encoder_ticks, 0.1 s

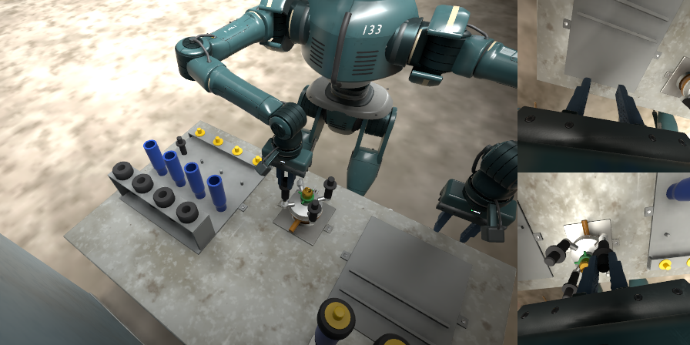R joints 93 17 -96 95 -87 85 -101, 428 -11 913, -1 -1 -100, 0 -100 1, 16. L joints 101 74 -100 108 -87 89 -147, 416 367 950, 1 0 -100, -4 -100 0, 40. Torso joints 364. Base. Camera 868 186 1537, -54 -34 -77, -48 88 -5
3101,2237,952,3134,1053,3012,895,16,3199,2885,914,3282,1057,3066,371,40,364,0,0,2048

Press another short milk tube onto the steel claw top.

3086,2241,945,3133,1040,2996,890,8,3199,2885,914,3282,1057,3066,371,40,364,0,0,2048
